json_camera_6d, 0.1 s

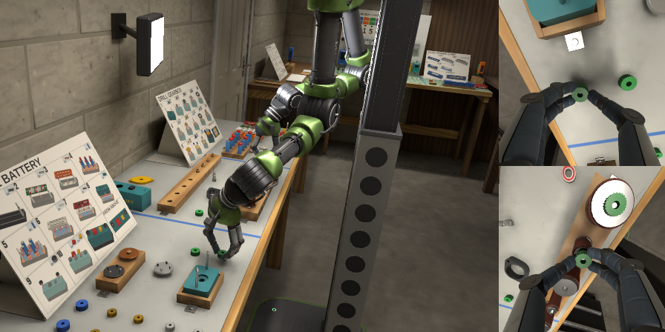R 55 -30 1580, -8 93 36, 94 -4 33, 15, tips 0 -16 145, 12 16 146, -12 15 146. L -71 218 1132, -8 93 36, -84 -25 47, 15, tips 0 16 144, 12 -16 146, -12 -16 146. Base. Camera 648, 8 -93 -36
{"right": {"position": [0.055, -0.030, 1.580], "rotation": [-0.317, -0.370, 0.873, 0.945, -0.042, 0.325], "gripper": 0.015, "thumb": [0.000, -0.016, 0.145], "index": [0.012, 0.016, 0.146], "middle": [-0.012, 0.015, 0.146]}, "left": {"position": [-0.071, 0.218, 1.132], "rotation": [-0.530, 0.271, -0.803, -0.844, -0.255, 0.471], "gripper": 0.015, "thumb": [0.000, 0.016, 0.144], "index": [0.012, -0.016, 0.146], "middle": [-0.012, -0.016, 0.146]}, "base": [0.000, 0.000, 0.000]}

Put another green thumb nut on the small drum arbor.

{"right": {"position": [0.055, -0.030, 1.580], "rotation": [-0.317, -0.370, 0.873, 0.945, -0.041, 0.325], "gripper": 0.000, "thumb": [0.000, -0.002, 0.139], "index": [0.012, 0.004, 0.142], "middle": [-0.012, 0.003, 0.142]}, "left": {"position": [-0.069, 0.165, 1.114], "rotation": [-0.574, 0.257, -0.778, -0.815, -0.268, 0.513], "gripper": 0.001, "thumb": [0.000, 0.007, 0.141], "index": [0.012, -0.008, 0.143], "middle": [-0.012, -0.008, 0.143]}, "base": [0.000, 0.000, 0.000]}
